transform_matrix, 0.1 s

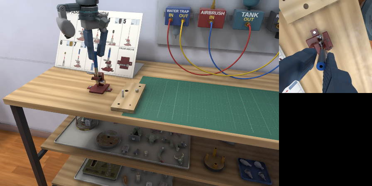R 630 44 151, 0 0 -100, -91 41 0, 17. Camera 72 -469 417, 76 42 -50, 49 -87 1
matrix: -0.407 -0.914 0.001 0.630 -0.914 0.407 0.003 0.044 -0.003 0.000 -1.000 0.151; gripper: 0.017

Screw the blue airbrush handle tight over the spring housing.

matrix: -0.407 -0.913 -0.001 0.630 -0.913 0.407 0.002 0.045 -0.001 0.001 -1.000 0.152; gripper: 0.028
